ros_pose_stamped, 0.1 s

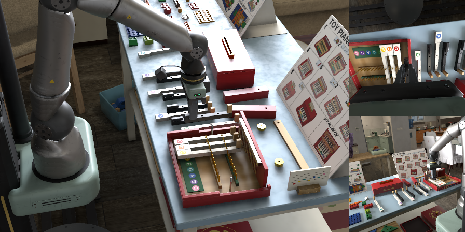R 424 -20 112, 1 1 -100, 3 100 1, 10. Base. Camera 122 -1170 1059, 17 76 -63, 98 -22 -1
pose: {position: {x: 0.4239, y: -0.0199, z: 0.1116}, orientation: {x: 0.013, y: 1.000, z: 0.004, w: 0.003}}
gripper: {position: 0.0097}
base: {forward: 0.0000, left: 0.0000, turn_left: 0.000}

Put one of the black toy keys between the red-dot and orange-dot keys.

pose: {position: {x: 0.4267, y: -0.0548, z: 0.1078}, orientation: {x: 0.022, y: 1.000, z: -0.001, w: 0.002}}
gripper: {position: 0.0000}
base: {forward: 0.0000, left: 0.0001, turn_left: 0.000}
